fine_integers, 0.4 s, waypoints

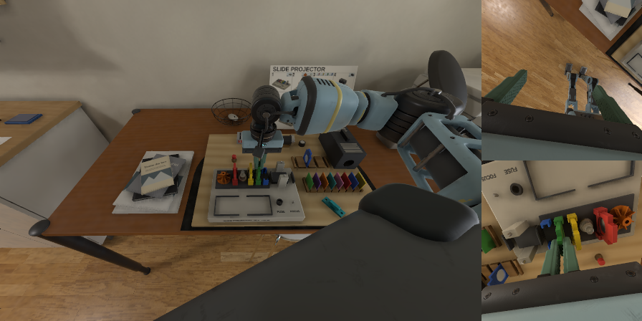R 472 -230 125, -1 0 -100, 39 92 0, 7. L 396 303 401, 0 0 -100, 0 -100 0, 110. Base. Head -24 47. Camera 179 -33 522, 62 -28 -73, -41 -91 0
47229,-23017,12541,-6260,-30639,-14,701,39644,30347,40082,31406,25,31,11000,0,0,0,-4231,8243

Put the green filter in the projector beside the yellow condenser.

47166,-22983,11565,-6287,-30743,51,472,39712,30359,40078,31406,26,24,11000,12,17,1,-4231,8244
